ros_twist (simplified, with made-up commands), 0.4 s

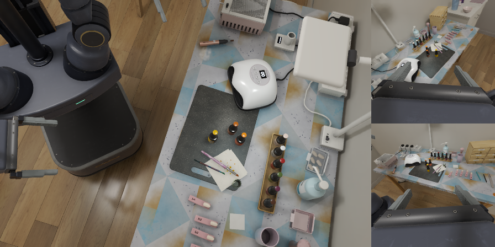R 405 -11 322, 26 81 -52, 95 -32 -2, 110. L 190 449 338, 83 -1 -56, -11 -98 -14, 110. Camera 701 170 1017, -28 18 -94, 45 89 4

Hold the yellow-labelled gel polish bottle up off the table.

right_twist: {linear: {x: 0.011, y: 0.054, z: -0.034}, angular: {x: 0.02, y: 0.00, z: 0.02}}
right_gripper: {position: 0.070}
left_twist: {linear: {x: 0.033, y: -0.008, z: -0.018}, angular: {x: 0.09, y: 0.10, z: -0.07}}
left_gripper: {position: 0.070}
